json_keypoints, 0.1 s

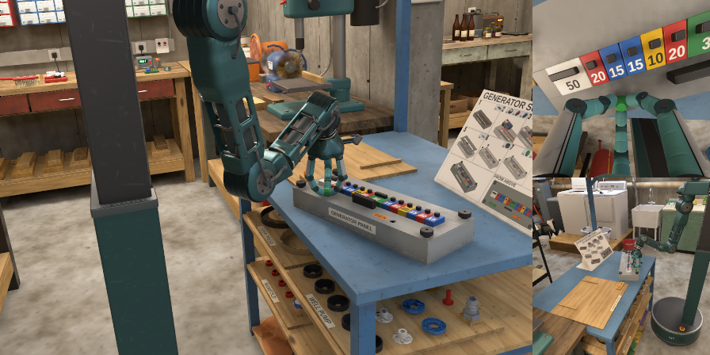R 386 213 80, 1 0 -100, -47 -88 -1, 16, tips 0 -16 151, 14 8 151, -14 8 151. Base. Camera -113 -959 576, 26 90 -34, 95 -30 -6
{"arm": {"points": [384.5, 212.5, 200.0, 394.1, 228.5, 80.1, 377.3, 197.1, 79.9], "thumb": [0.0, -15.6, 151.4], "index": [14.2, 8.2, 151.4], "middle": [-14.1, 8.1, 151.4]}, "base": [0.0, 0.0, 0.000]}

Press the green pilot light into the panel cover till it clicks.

{"arm": {"points": [385.1, 212.6, 188.0, 390.3, 221.3, 68.0, 380.6, 203.1, 68.0], "thumb": [0.0, -1.8, 144.4], "index": [-3.5, -2.1, 141.0], "middle": [3.7, -2.1, 141.0]}}
